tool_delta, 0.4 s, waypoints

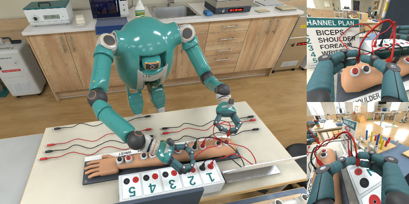R 145 635 366, 94 24 -26, -26 -1 -96, 4, tips 0 -12 131, 12 7 131, -12 10 132. L 322 639 508, -9 23 -97, -100 -1 9, 4, tips 0 13 130, 12 -6 131, -12 -10 131. Base. Camera 780, -1 67 74, 100 1 0

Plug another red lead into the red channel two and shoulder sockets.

R499499501500500500496t500513492i500490494m500488493 L495500503500500500496t500486491i500510494m500511494 B500500500
